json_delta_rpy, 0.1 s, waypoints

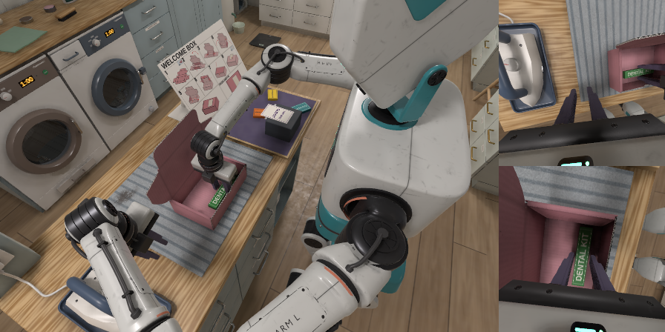R 449 44 28, -1 -14 -99, -100 6 0, 39. L 479 328 142, -1 -21 -98, -7 -98 21, 26. Base. Camera 159 460 791, 25 -56 -79, -92 -38 -2

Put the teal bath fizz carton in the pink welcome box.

{"right": {"position": {"x": 0.1, "y": -0.1, "z": 63.9}, "rotation": {"roll": 0.1, "pitch": -0.1, "yaw": 0.0}}, "left": {"position": {"x": 0.3, "y": 0.1, "z": -0.5}, "rotation": {"roll": 0.2, "pitch": 0.0, "yaw": 0.0}}}
